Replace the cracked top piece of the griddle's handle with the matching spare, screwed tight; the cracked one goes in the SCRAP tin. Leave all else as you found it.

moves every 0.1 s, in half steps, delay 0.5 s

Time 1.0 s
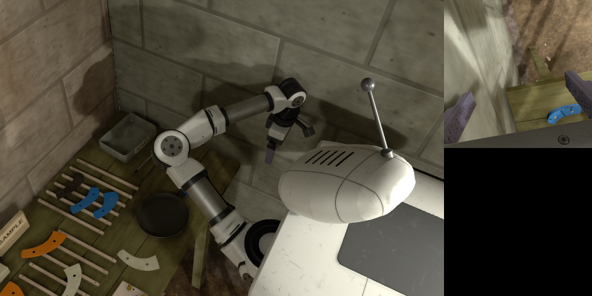C550 R565760471500600499455499411110e488715428

hold
B503503499
B512510497
B524520493
B533528491
B538533489
B539532489
B534528490
B525521493
B514512496
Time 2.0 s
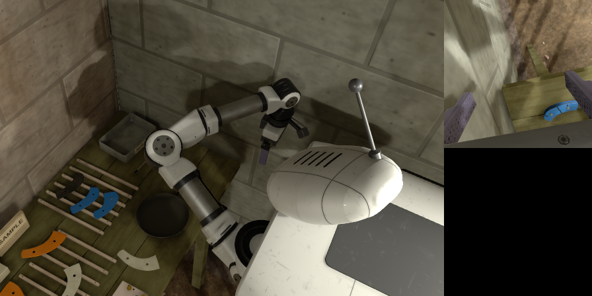C550 R559760470500600499454499411110e483715427

hold
hold
hold
hold
hold
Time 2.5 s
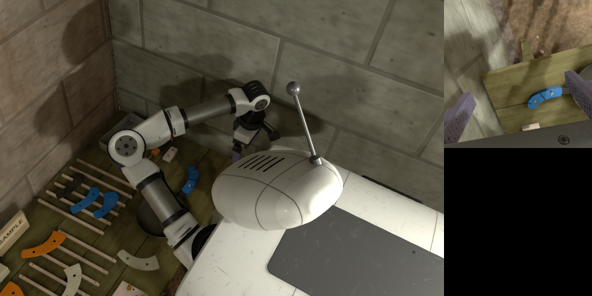C550 R540760466501600499451500413110e463715426

hold
hold
R488500477
R475500449
R461500424
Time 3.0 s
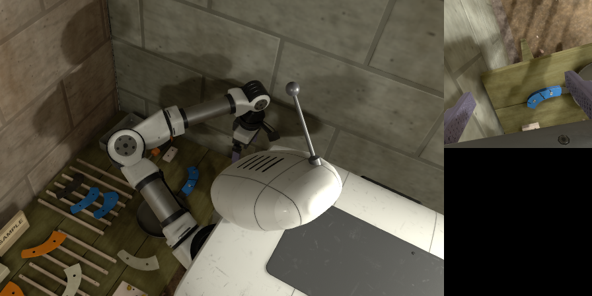C550 R541760466500600499451499413110e462715426

R455500409
R450500403
R452500404
R459500417
R469502436
R482502465
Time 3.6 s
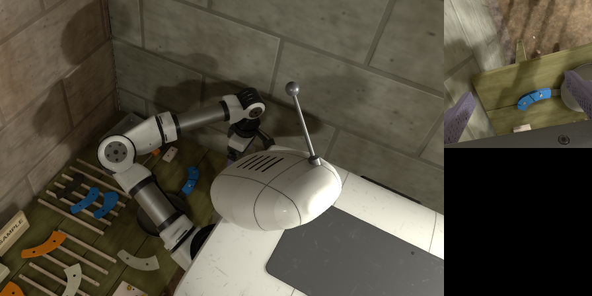C550 R536760457500600500451500413110e455715420

hold
hold
R500500500
hold
R501500498500500497500
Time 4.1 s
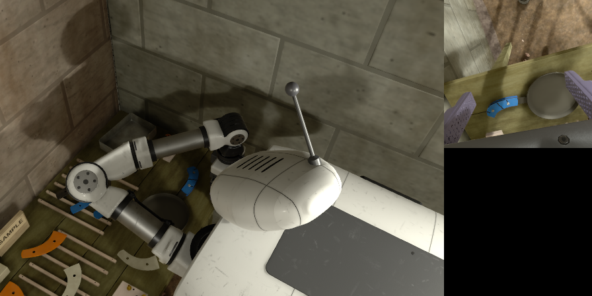C550 R525760434501600500451500413110e442718402

R507502498497498495500
R515504494495494491500e498500496
R522504492491490485500e496500492
R529504487488486480500e493504489
R534504487485482475500e492508488
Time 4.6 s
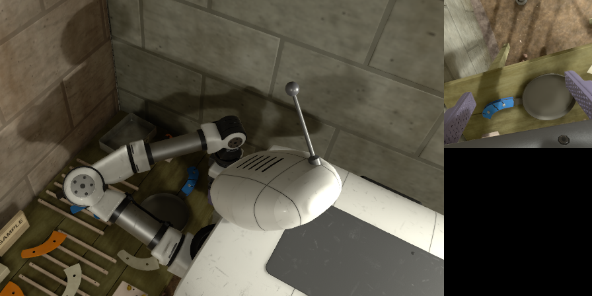C550 R524760433500600499451500413110e442719401

R543500486481478469500e491508485
R550494489477474465500e490508484
R555486493473468460500e490510481
R559478497470462458500e486510476
R560468505465456454500e488514477
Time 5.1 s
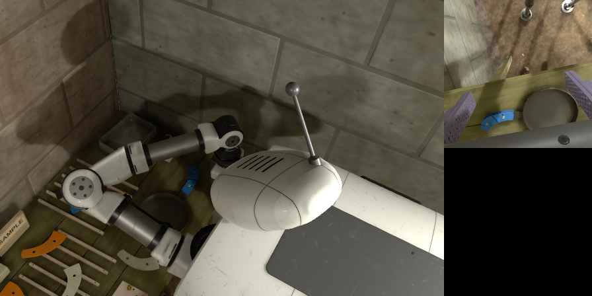C550 R529761431512599494457499410110e441719399

R559456520462450451500e485518475
R554444539460444447500e486516470
R541438557455438445500e485516467
R526432578450432444500e485516465
R506432600446428443500e485518465
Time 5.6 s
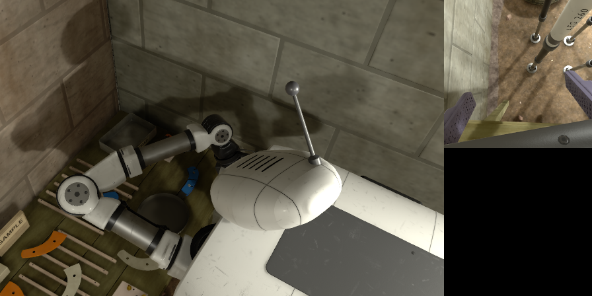C550 R542759428547586481481488403110e438721395

R478438622444424442500e486520463
R447448638440418441500e486522460
R416466648437414441500e487520459
R382488651436412440500e490518458
R352514647436412440500e492518460
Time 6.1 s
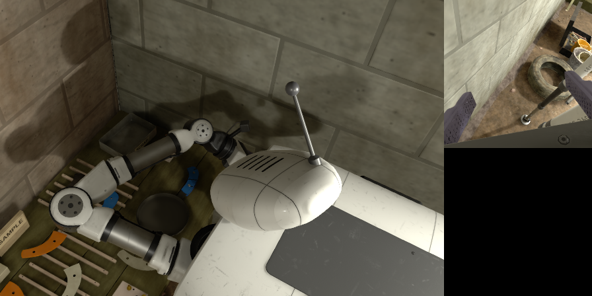C550 R555744440588546491517450415110e435725387

R329540634436410443500
R315560613436410445500
R311574586438412447500e496508473
R316582559441416452500e498502480
R331584530442420458500e502494491
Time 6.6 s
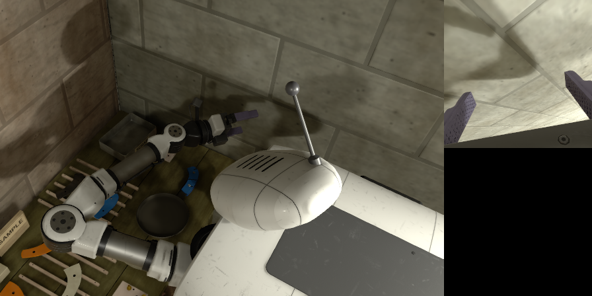C550 R538732477588506548520405476110e432729377

R357576508444428465500e503488500
R388566489444438470500e504484508
R418554474447448473500e506478512
R442544463449456477500e506478515
R460536454450464480500e507476516
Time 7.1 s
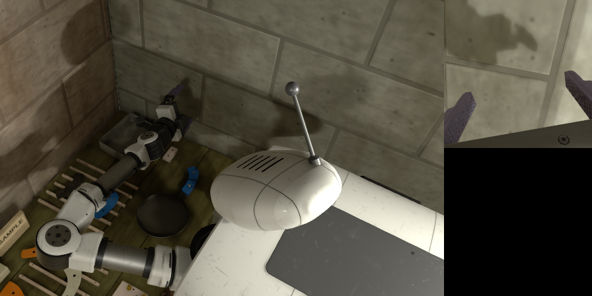C550 R490749504532518593465411529110e430732370

R475530449450470482500e508476519
R483526445450476485500e508476519
R488520441452482486500e508478519
R488516441450486488500
R486512442454492491500
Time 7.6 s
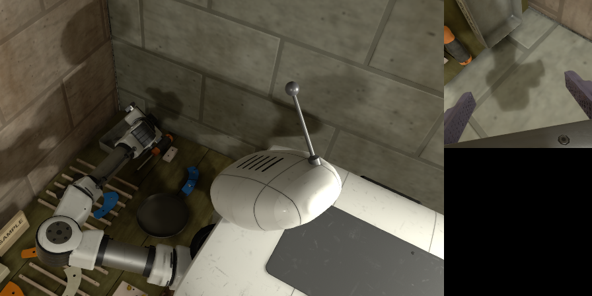C550 R462766500494560580425445536110e431728371

R485508446457498493500
R479504452461500494500
R479500460465502495500
R481498466471504494500e507486516
R484496472475504495500e508484512
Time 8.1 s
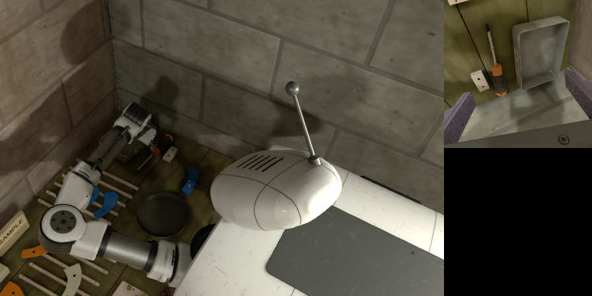C550 R457772485492590543411474538110e433722375

R488496477481504498500
R491498485488504498500
R495498493494502498500
hold
hold
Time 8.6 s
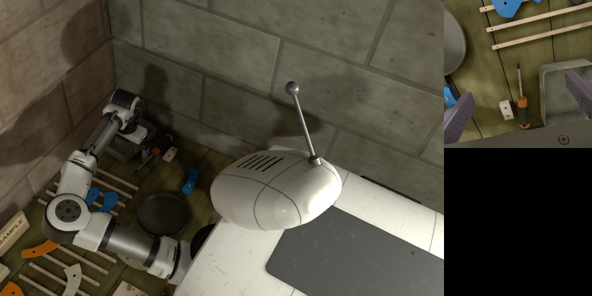C550 R453773473498599510411494545110e435718379

hold
R510512519500502500460
R522524539500502500460
R536536560500504500460e512512564
R543542574502506501460e518516579
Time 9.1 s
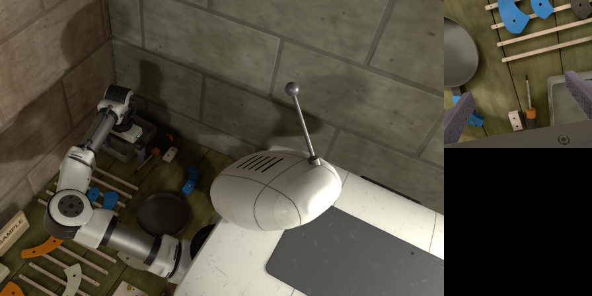C550 R451773469500600500412500547110e436717381

R546544579502506501460e523522586
R545546581500506500472e527528584
R545546581500506500500e533528583
R546546579502506501500
R548546580502506501500
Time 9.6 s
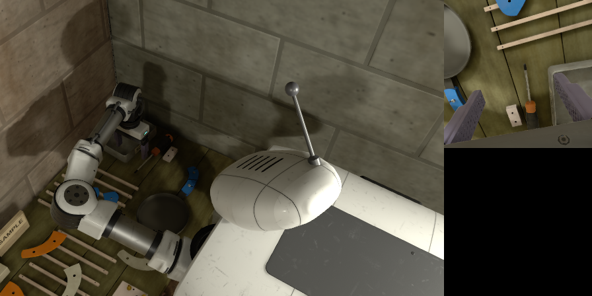C550 R456778479500600500413500549078e437720389

R545546578502506501500
R540546568e545530568
R531544554500502500500e539524550
R521536535
R512528517
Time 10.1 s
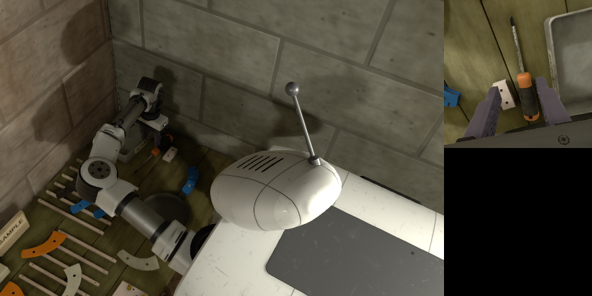C550 R469791500500600500416500554043e445727412

R505516507
hold
hold
hold
R497502500
